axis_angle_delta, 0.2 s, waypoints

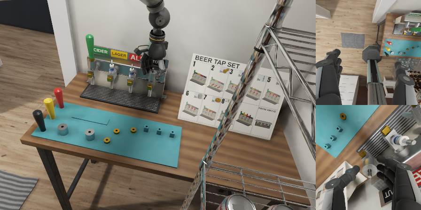R 647 -458 179, -1 -1 -100, 65 76 -2, 42, tips 0 -30 145, 23 28 147, 0 29 147, -23 28 147. L 537 144 543, 0 0 -100, 0 -100 0, 126, tips 0 76 145, 23 -74 147, 0 -74 147, -23 -74 147. Base. Camera -111 -552 671, 75 5 -66, 17 -98 12

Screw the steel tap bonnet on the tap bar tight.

right position: 0.0 0.0 -0.1; rotation: 0.02 0.02 1.00 26.0; gripper: 4.1; thumb: 0.0 0.0 0.0; index: 0.0 0.0 0.0; middle: 0.0 0.0 0.0; ring: 0.0 0.0 0.0
left position: 0.0 0.0 0.0
base: 0.0 0.0 0.0
